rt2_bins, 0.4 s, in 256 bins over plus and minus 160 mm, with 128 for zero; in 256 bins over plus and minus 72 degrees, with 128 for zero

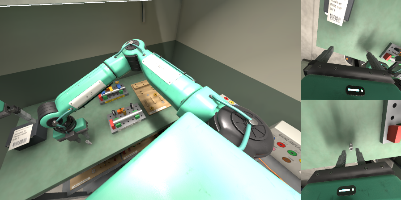R 477 87 940, -2 0 -100, -20 -98 0, 31. L 566 239 1093, 0 0 -100, 0 -100 0, 110. Base. Head -40 48. Camera 116 -48 1444, 51 -43 -75, -64 -77 0

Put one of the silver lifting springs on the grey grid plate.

0 127 128 122 128 126 128 183 128 128 128 128 128 128 0 128 128 128 128 128
